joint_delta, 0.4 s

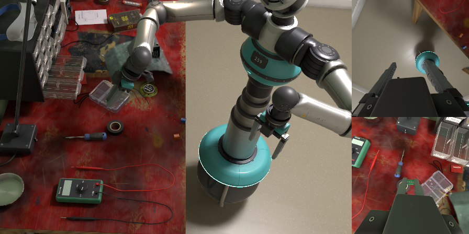R joints 70 51 -69 96 50 -88 73, 527 -291 141, 42 -26 -87, -53 -85 0, 19. L joints 99 65 -80 120 103 -104 56, 332 230 246, 0 0 -100, 0 -100 0, 80. Torso joints 194. Camera 1071 483 1274, -47 -39 -79, -72 69 8

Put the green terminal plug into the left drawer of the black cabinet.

R530516504330519556410481
